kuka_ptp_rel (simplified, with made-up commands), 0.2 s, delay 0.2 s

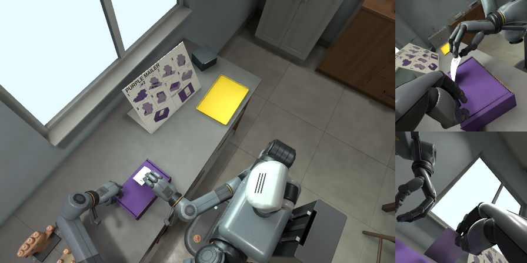R joints 2 -1 -61 97 -93 -69 82, 469 91 165, 86 -13 -50, 50 -6 87, 0, tips 16 43 122, 24 55 124, 6 57 123, -13 54 121. L joints 50 66 -52 76 -62 80 100, 538 223 129, -8 0 -100, 7 100 0, 10, tips 17 -34 123, 25 -60 125, 6 -60 124, -14 -61 121. Torso joints 615. Camera 189 248 1232, 19 -40 -90, -83 -55 6

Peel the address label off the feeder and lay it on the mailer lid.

R: PTP_REL {A1 0.12, A2 -0.16, A3 0.02, A4 -0.34, A5 0.00, A6 -0.03, A7 0.12}
L: PTP_REL {A1 0.01, A2 -0.06, A3 -0.02, A4 -0.14, A5 0.01, A6 0.04, A7 -0.09}
L: GRIP(10.5)
